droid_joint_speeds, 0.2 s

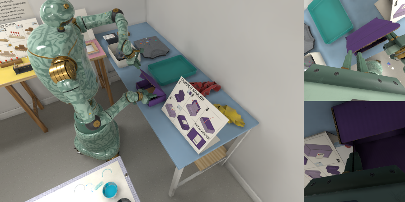R joints 17 28 -42 100 -8 -37 62, 541 -137 101, 89 27 -37, -28 96 2, 2. L joints 103 10 -103 105 105 -105 -78, 455 13 265, 40 13 -91, -40 -87 -30, 16. Torso joints 397. Base. Camera 345 -1003 1058, 13 64 -76, 98 -20 0

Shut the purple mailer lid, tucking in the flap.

[0.00, 0.00, 0.00, 0.00, 0.00, 0.00, 0.00, 1.00, -0.33, -0.15, 0.35, -0.89, 0.03, 0.01, -2.03, 0.86, 0.000, 0.000, 0.000, 0.00]
